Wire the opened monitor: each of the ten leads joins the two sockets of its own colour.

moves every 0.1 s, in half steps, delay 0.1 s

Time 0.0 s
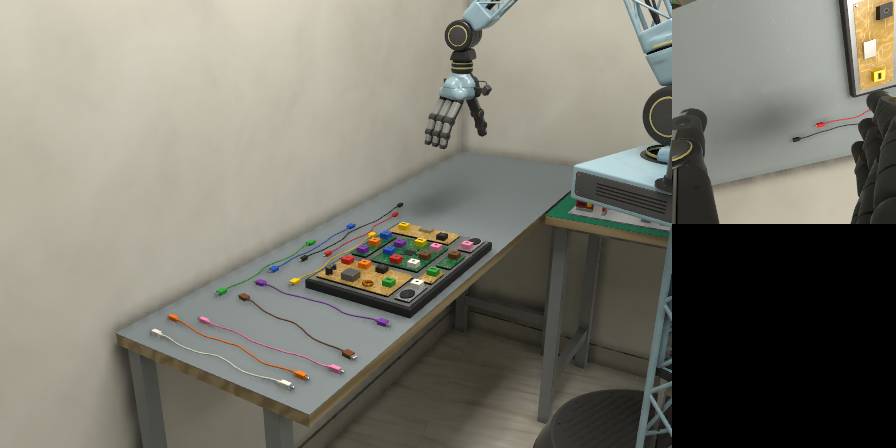C521 R589618732500600500418500443152t500408676i530590678m500590678r470590678e663474683

hold
Ri500503499r500503499
Ri500513494r500513494
Ri500520490r500520490
Ri500528482r500528482
Ri500522485r500522485
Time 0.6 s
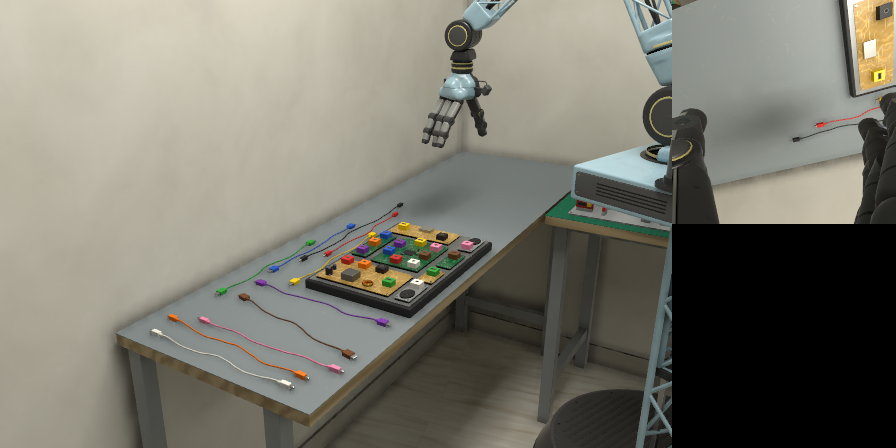C521 R589618732500600500418500443152t500408676i530605671m500590678r470605671e663474683

Ri500515489r500515489
Ri500507494r500507494
hold
hold
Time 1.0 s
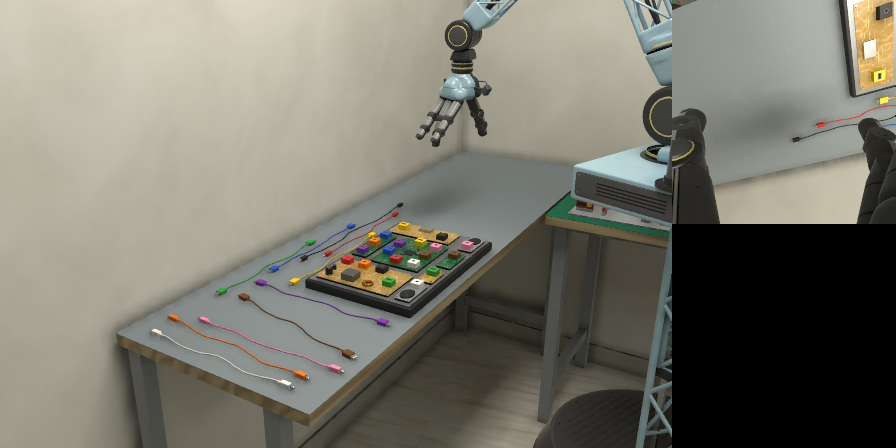C521 R589618732500600500418500443152t500407676i530623659m500590678r470623659e663474683

R497500499500496500500t500504500m500497500
R491502499500490500500t500507500m500493500
R483506500500478500500t500510500m500490500
R473508501500464500500t500511500m500490500
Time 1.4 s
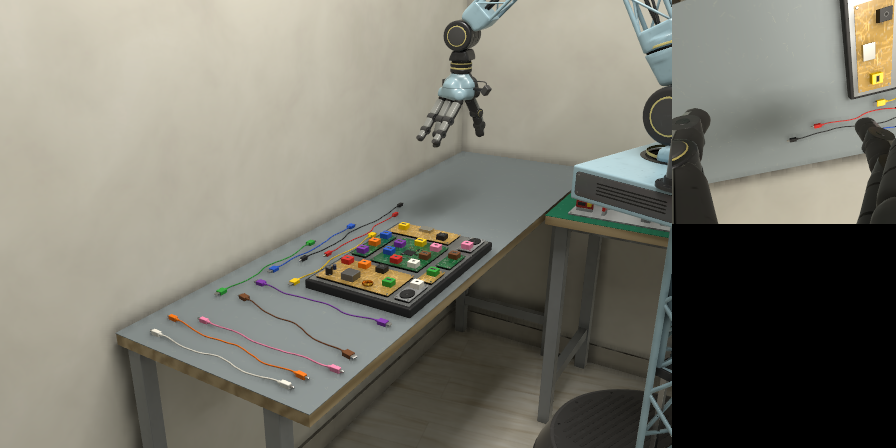C521 R587619732501600499423500436145t500414676i530620661m500583679r470620661e662475685

R462510500500450500500t500510499m500490499
R451514500500438500500t500508499m500490499
R441518499500426500500t500506499m500489499
R434520498501418502500t500506500m500489500
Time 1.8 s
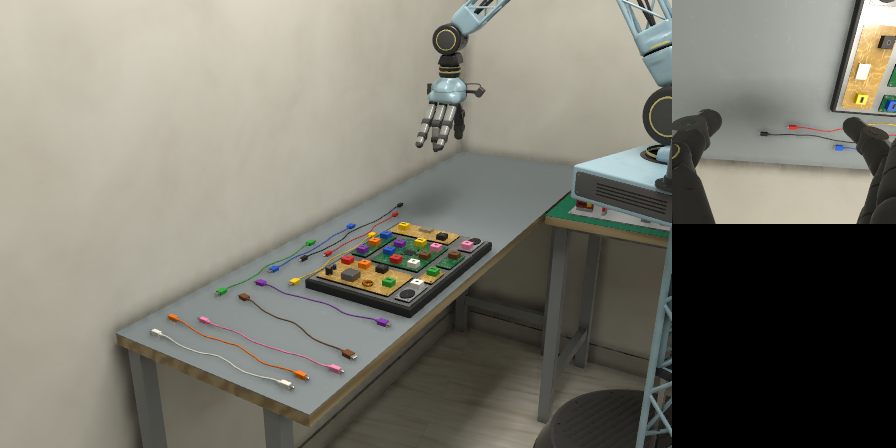C521 R577622732501600499458500409122t500425676i530620661m500570678r470620661e658480692

R432520498501414502500t500507500m500489500
R432520498501412502500t500508500m500489500
R432520498501412502500t500508500m500489500
R432520498501412502500t500509500m500489500
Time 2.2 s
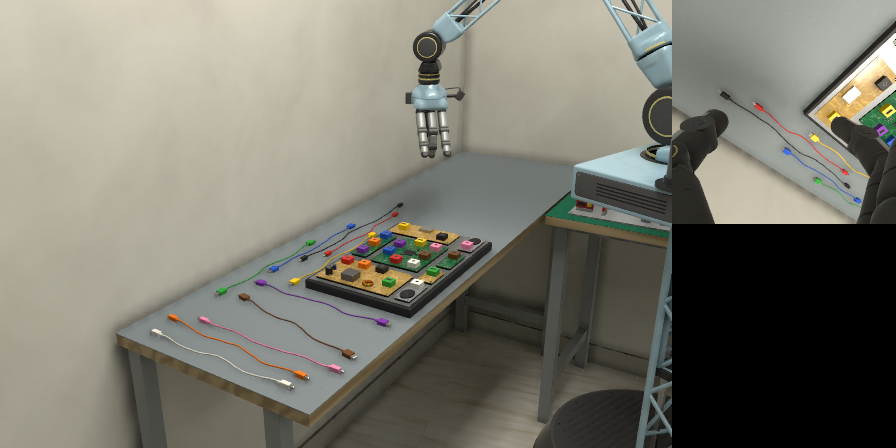C521 R564626731501600500514500401104t500431676i530620661m500558678r470620661e653486700

R434518499501416502500t500509500m500488498
R441518499500422500500t500509500m500488493
R449516501500434500500t500509500m500488488
R460512499501448502500t500509500m500489485
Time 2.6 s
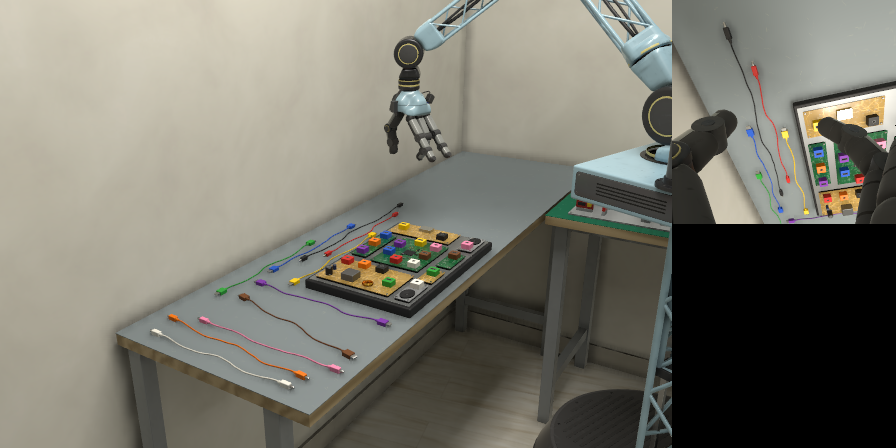C521 R551630731501600499568499427079t500440676i530620661m500543673r470620661e647497710

R470508500501462502500t500509500m500490489
R480506498501474502500t500509497m500490494
R489504499501486502500t500510491m500490498
Rt500511487m500494500
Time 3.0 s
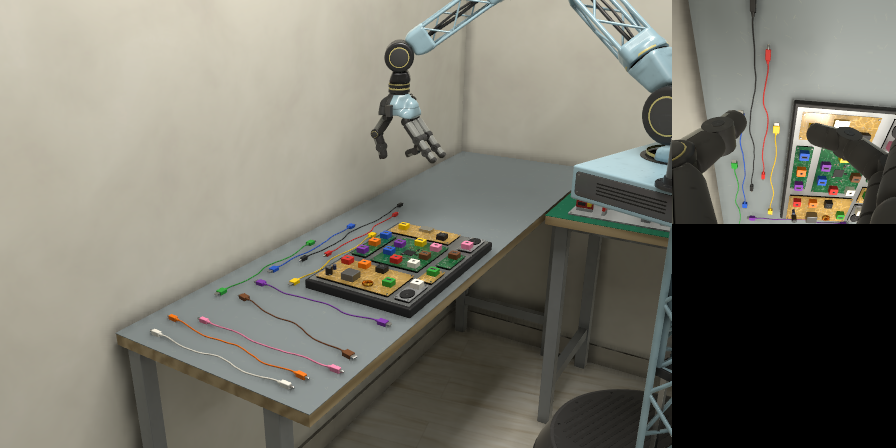C521 R545632731500600500585500447052t500453673i530620661m500529660r470620661e643503715

Rt500511485m500495500
Rt500511489m500496500
Rt500509494
Rt500507498
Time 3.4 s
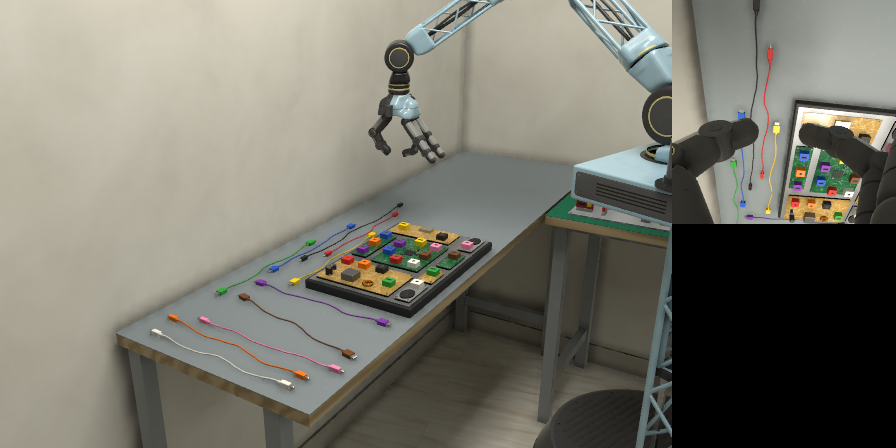C521 R545632730500600500585500447035t500465659i530620661m500523660r470620661e643503715

R503500501t500506500
R503500503t500505501 B500500501
Rt500503500m500498499
Rt500506498i500502498m500490496r500502498 B500500502
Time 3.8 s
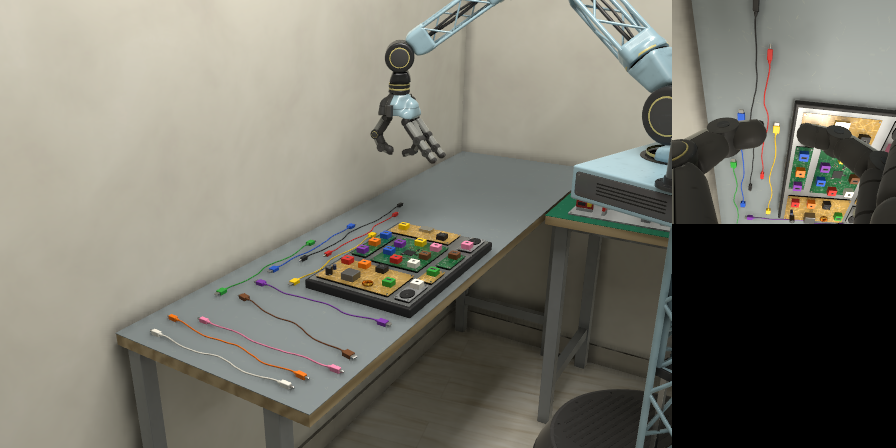C521 R545632731500600500585500447027t500472658i530620661m500522660r470620661e644503715

R501500502t500502500i500505496m500501500r500505496 B500500503
R501500504500502500500t500503499i500504496m500497499r500504496 B500500504
R504500505t500501501i500505496m500505502r500505496 B500500504
R504498507i500505496r500505496 B500500505
